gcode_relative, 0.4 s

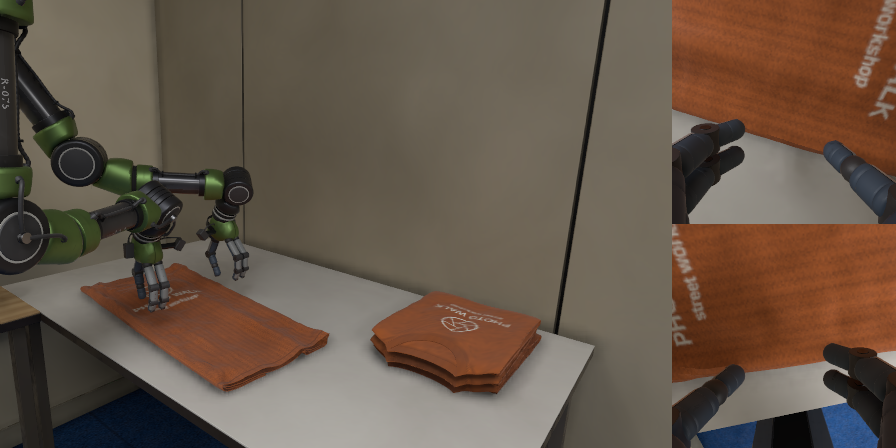R 330 2 83, 0 0 -100, 3 -100 0, 61, tips 0 -40 145, 12 39 147, -12 39 147. L 554 55 83, 3 -14 -99, -25 96 -14, 62, tips 0 40 145, 12 -39 147, -12 -39 146. Base. Camera -35 -1009 510, 65 72 -24, 75 -66 4

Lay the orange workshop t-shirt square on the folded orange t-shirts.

T1 G91 G1 X-3.2 Y10.5 Z-4.4 A0.3 B-0.3 C2.1 S62.0
T2 G91 G1 X2.1 Y-9.9 Z-2.8 A3.4 B0.7 C-5.8 S62.1
